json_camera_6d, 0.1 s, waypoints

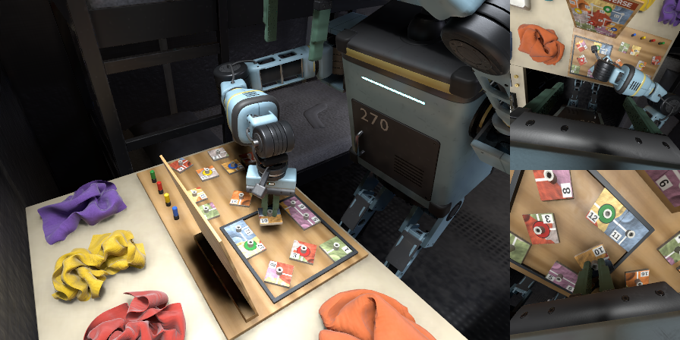R 38 100 808, 0 79 61, -99 -8 9, 13. L 61 -212 540, 0 79 61, -54 -51 67, 110. Base. Camera 637, 1 -79 -61
{"right": {"position": [0.038, 0.100, 0.808], "rotation": [-0.121, 0.604, -0.788, -0.993, -0.076, 0.094], "gripper": 0.013}, "left": {"position": [0.061, -0.212, 0.540], "rotation": [-0.840, 0.327, -0.433, -0.543, -0.513, 0.665], "gripper": 0.110}, "base": [0.000, 0.000, 0.000]}

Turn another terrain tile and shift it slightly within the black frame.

{"right": {"position": [0.033, 0.098, 0.808], "rotation": [0.256, 0.590, -0.766, -0.967, 0.153, -0.205], "gripper": 0.007}, "left": {"position": [0.061, -0.212, 0.539], "rotation": [-0.839, 0.326, -0.435, -0.544, -0.512, 0.665], "gripper": 0.110}, "base": [0.000, 0.000, 0.000]}
